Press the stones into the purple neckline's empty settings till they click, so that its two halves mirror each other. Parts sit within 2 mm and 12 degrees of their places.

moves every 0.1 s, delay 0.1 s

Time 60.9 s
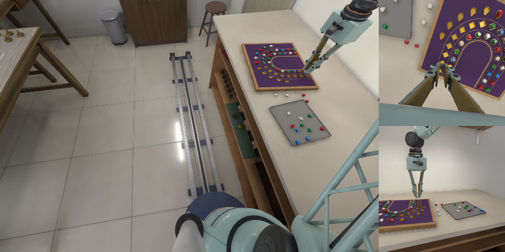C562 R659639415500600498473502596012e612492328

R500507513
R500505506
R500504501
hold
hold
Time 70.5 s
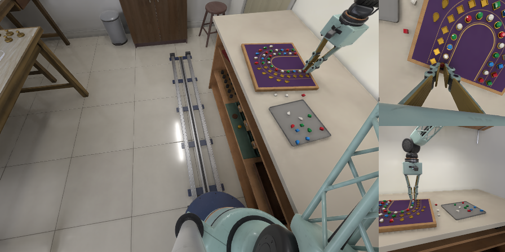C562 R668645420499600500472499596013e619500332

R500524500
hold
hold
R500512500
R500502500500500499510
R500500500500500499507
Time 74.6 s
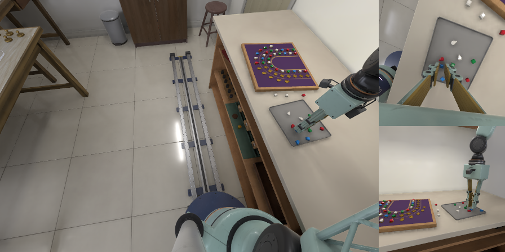C562 R626647326500600501590500545020e598455285

R500508500
hold
hold
hold
R500500500500500500480
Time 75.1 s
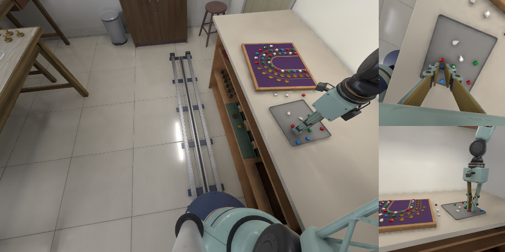C562 R626649326500600501589500545020e600456287

hold
hold
hold
hold
hold
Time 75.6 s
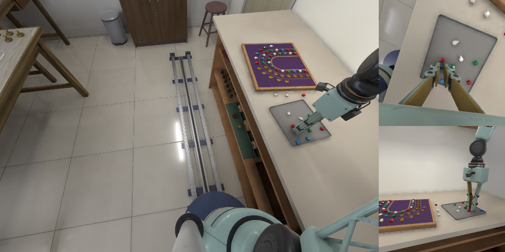C562 R626649326500600501589500545012e600456287

hold
hold
R500494500
R500487502
R499483510500498500500
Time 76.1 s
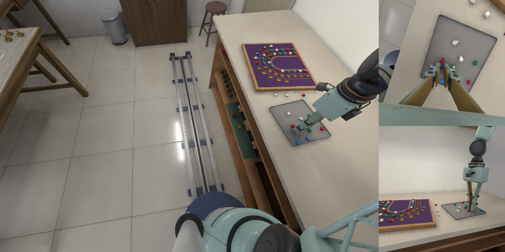C562 R626646327500600501589500545011e598455285

R497484520500497500500
R495485533499496500500
R494485542500496500500
R493488549500495500500
R493491552501495501500
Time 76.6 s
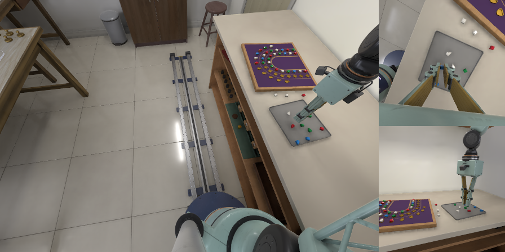C562 R623638344501600499586500552011e592455289

R492496555502495501500
R492499554502495501500
R492500554502495500500
R493501554502495500500
R492501554502495500500
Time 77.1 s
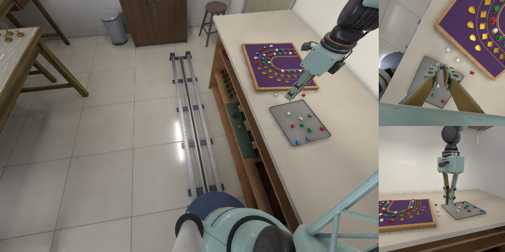C562 R620637370501600498581501559011e589463304

R493501555503495500500
R493501555503495500500
R493501555502495501500
R492501554502495501500
R493502554502495500500
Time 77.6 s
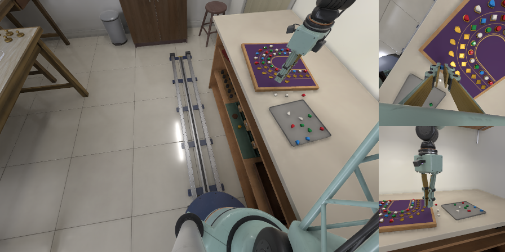C562 R616637399500600498575501566011e587474320

R493501551503495500500
R494502547503495500500
R495505538503496500500
R496508530502497500500
R498508520502497500500
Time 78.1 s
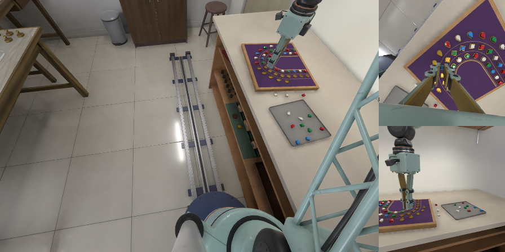C562 R612638423500600499570501572011e586485333

R499507512
R499505505
R500504501
hold
hold
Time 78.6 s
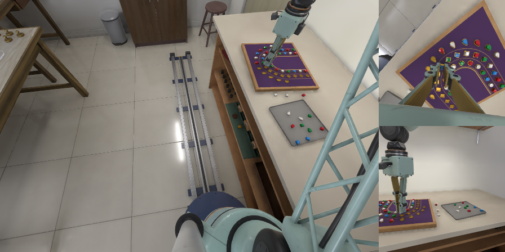C562 R612641427500600500568500573011e586487335

hold
R499505500
R499509500
R500510500
R500506500
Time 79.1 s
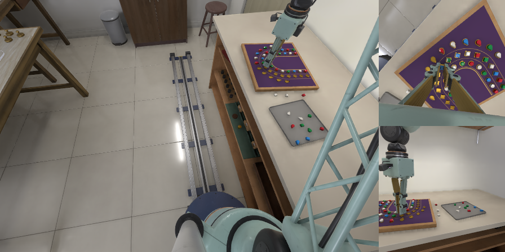C562 R611643427500600500568500573011e586489336

R500503500
R500503500
R500505500
R500509500
R500513500
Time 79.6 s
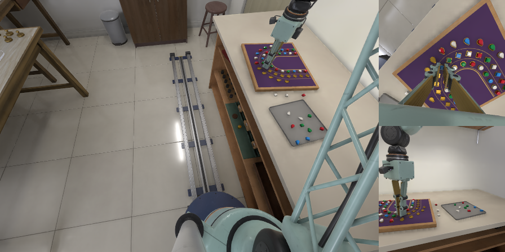C562 R612645428500600501568499573011e586489336

R500516500
R500520501
R499522501
R499523501
hold
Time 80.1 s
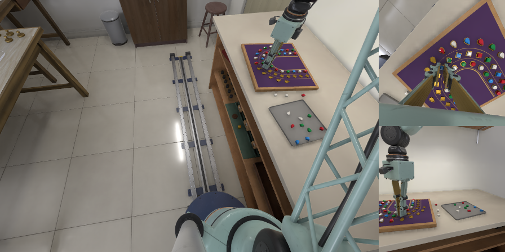C562 R612645428501600500568499573011e586490337

hold
R500512501
R500502500500500500510
R499500500500500500507
hold
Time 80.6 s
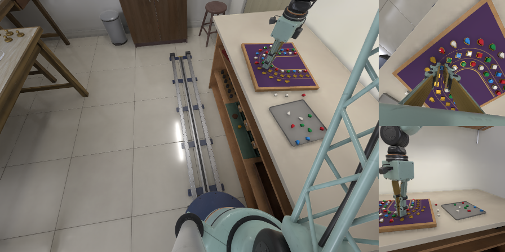C562 R611645427501600500568500573018e586489336

hold
R501498500
R501493501
R501488499
R503485491500497500500
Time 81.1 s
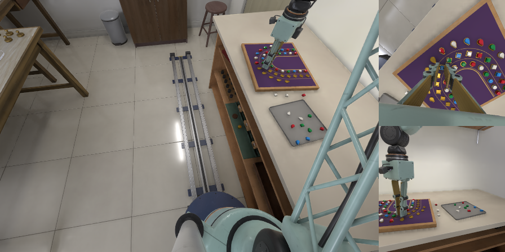C562 R612643427500600500568500573018e586488335

R506486482500494500500
R511491471500491500500
R514496463500490500500
R517500456500489501500
R518500454499489501500
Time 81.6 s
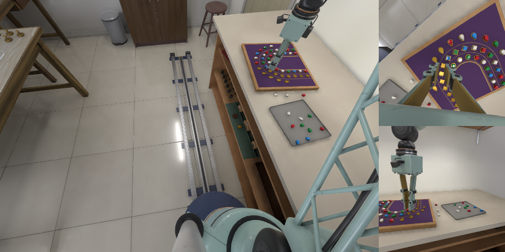C562 R617638414501600501557498582018e588478324

R519500453499489500500
R518501454498489500500
R517504456498489500500
R516509459498489500500
R512510466498491499500
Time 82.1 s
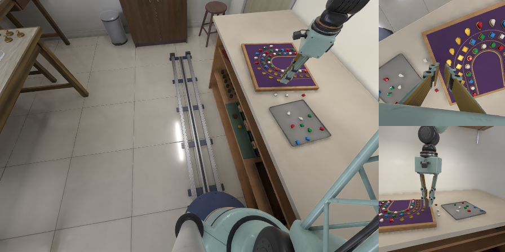C562 R626640390500600502539498592018e594470312

R510509474498492499500
R506508483498494499500
R504505490498497500500
R502503495
hold
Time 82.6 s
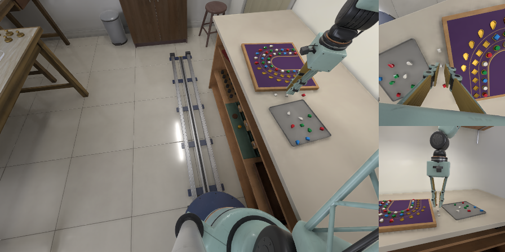C562 R630643379500600501528499596018e597469309

R500500500
hold
R499500500500500500503
R499502499500501500500
R498505498500503500500
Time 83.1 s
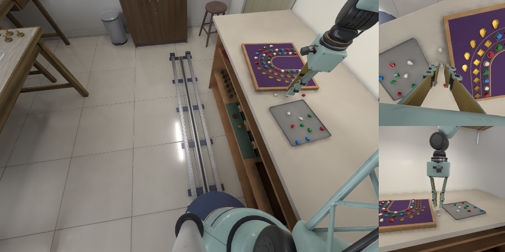C562 R630644379500600500529500596020e597469310

R498511499
R499515500
R500514500
R500509500
R500504500
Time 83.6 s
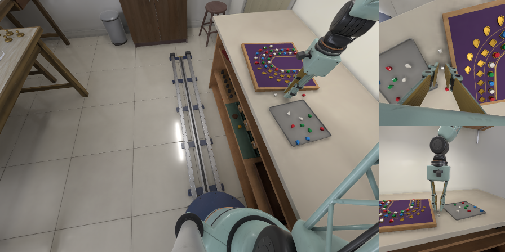C562 R629649378500600500531500595021e598472313

hold
hold
R500500500500500500479
R500500500
hold
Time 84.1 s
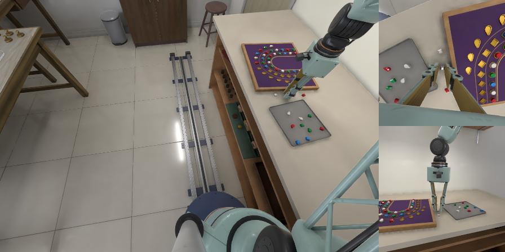C562 R629650378500600500531500595018e598472313

hold
hold
hold
hold
hold
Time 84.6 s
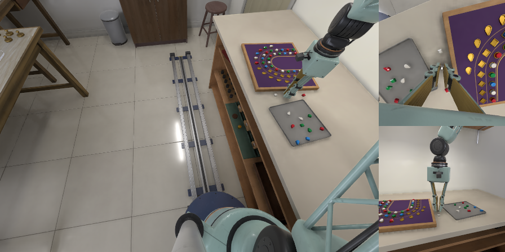C562 R629650378500600500531500595011e598472313

hold
hold
R500489500
R500479501
R497476509500503500500
R494482520500507500500
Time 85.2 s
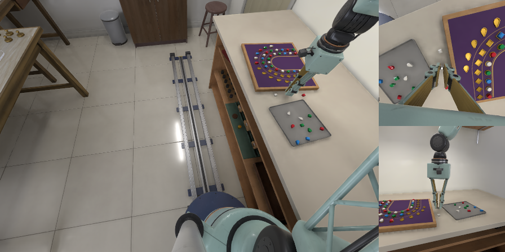C562 R629642381500600501534499594011e596469310

R489485532499510500500
R486486540500511500500
R484493547500512500500
R484498549501512500500
R484501549502513500500
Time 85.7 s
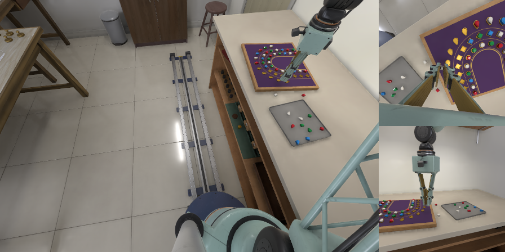C562 R622637401500600498552501586011e591474319

R485502544502513500500
R488504536502511500500
R491506529502509500500
R494506519502506500500
R497506511502504500500
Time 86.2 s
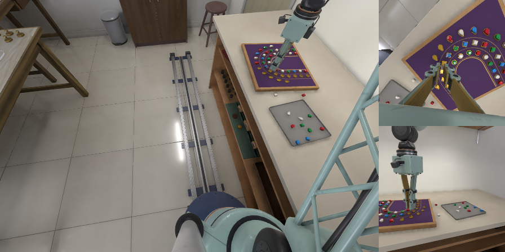C562 R616639418501600499567501575011e588483330

R498505505
R499504502
R500503500
hold
hold
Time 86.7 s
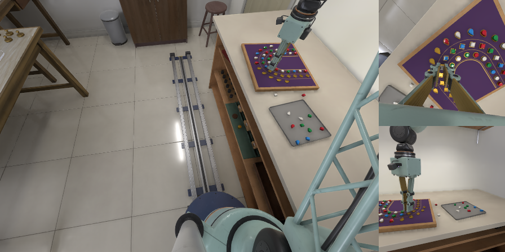C562 R616641420501600500568499573011e588484331

hold
R500504500
R500508500
R500508500
R500505500
R500503500
